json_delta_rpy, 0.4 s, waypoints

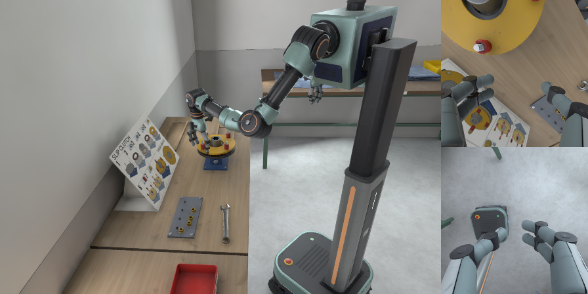R 363 -322 1040, 0 0 -100, 0 -100 0, 22, tips 0 -20 145, 12 19 146, -12 19 147. L 470 426 1013, 0 0 -100, -100 5 0, 69, tips 0 50 146, 12 -36 138, -12 -37 139. Base. Camera -502 1142 1699, 66 -56 -50, -67 -74 -4

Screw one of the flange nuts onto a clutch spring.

{"right": {"position": {"x": -0.1, "y": -0.1, "z": 0.0}, "thumb": {"thumb_x": 0.0, "thumb_y": 0.4, "thumb_z": -0.4}, "index": {"index_x": 0.0, "index_y": -0.7, "index_z": -0.5}, "middle": {"middle_x": 0.0, "middle_y": -1.3, "middle_z": -1.2}}, "left": {"position": {"x": -74.7, "y": 81.3, "z": -40.0}, "rotation": {"roll": 0.0, "pitch": 0.0, "yaw": -43.9}, "grip": 0.34, "thumb": {"thumb_x": 0.0, "thumb_y": -17.0, "thumb_z": -15.3}, "index": {"index_x": 0.0, "index_y": 10.8, "index_z": -7.7}, "middle": {"middle_x": 0.0, "middle_y": 11.3, "middle_z": -8.5}}, "base": {"forward": 0.1, "left": 0.0, "turn_left": 0.0}}
